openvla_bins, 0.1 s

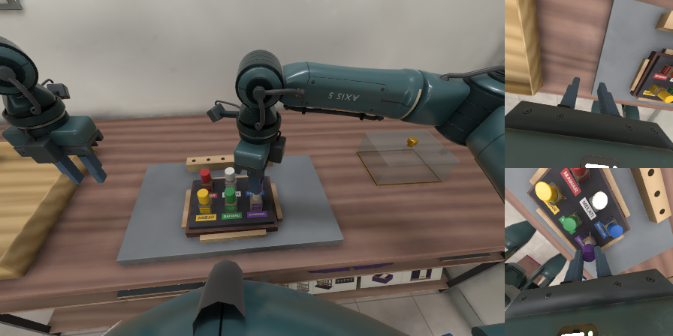R 9 28 445, 0 71 71, 30 -67 67, 21. L -317 15 426, 0 70 72, 100 -3 3, 34. Base. Camera 474, 0 -70 -71

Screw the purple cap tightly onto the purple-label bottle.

128 129 129 128 128 128 0 128 128 128 128 128 128 79 128 128 128
